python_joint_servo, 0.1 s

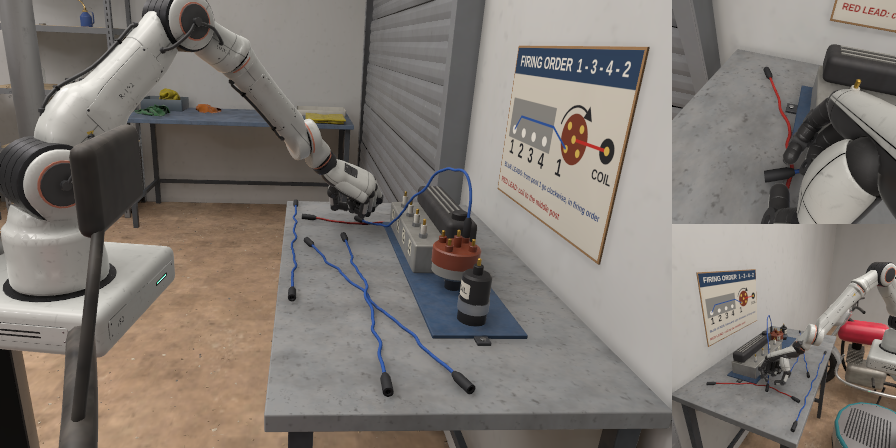R joints -55 40 92 113 -18 -48, 525 623 34, -2 45 -89, 100 4 0, 14, tips 25 41 155, 25 92 157, 9 62 105, -14 57 94, -30 55 84. Torso joints 521. Base. Camera 582 -747 474, -7 94 -33, 99 9 4
arm.servo_j([-0.961, 0.698, 1.611, 1.974, -0.322, -0.846])
arm.gripper.move(0.014)
arm.move_thumb(0.025, 0.041, 0.155)
arm.move_index(0.025, 0.092, 0.157)
arm.move_middle(0.009, 0.062, 0.105)
arm.move_ring(-0.014, 0.057, 0.094)
arm.move_little(-0.030, 0.055, 0.084)
torso.move(0.521)
base.move(0.000, 0.000, 0.000)

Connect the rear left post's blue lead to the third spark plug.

arm.servo_j([-0.960, 0.726, 1.592, 1.942, -0.321, -0.815])
arm.move_middle(0.009, 0.062, 0.106)
arm.move_little(-0.030, 0.055, 0.085)
